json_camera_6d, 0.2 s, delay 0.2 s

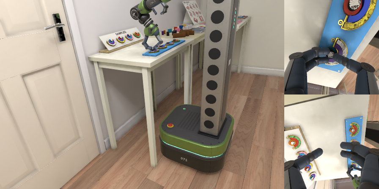R 126 -592 1390, 9 90 44, 78 21 -59, 40, tips 0 -29 129, 12 28 130, -12 28 131. L 66 -280 1168, 10 89 44, 95 5 -32, 7, tips 0 11 127, 12 -12 130, -12 -13 130. Base. Camera 1087, -9 -90 -44
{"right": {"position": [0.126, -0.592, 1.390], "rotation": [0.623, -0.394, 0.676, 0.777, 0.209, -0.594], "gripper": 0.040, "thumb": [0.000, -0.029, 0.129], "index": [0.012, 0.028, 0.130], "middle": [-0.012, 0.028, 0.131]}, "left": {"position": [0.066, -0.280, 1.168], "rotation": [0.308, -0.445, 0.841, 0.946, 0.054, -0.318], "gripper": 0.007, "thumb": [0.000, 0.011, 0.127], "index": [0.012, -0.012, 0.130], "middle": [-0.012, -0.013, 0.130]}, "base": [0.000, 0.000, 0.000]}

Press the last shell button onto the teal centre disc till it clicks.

{"right": {"position": [0.126, -0.593, 1.390], "rotation": [0.623, -0.394, 0.676, 0.777, 0.208, -0.595], "gripper": 0.040, "thumb": [0.000, -0.029, 0.129], "index": [0.012, 0.028, 0.130], "middle": [-0.012, 0.028, 0.131]}, "left": {"position": [0.066, -0.283, 1.167], "rotation": [0.307, -0.445, 0.841, 0.947, 0.055, -0.317], "gripper": 0.000, "thumb": [0.000, 0.002, 0.123], "index": [0.012, -0.004, 0.126], "middle": [-0.012, -0.004, 0.126]}, "base": [0.000, 0.000, 0.000]}
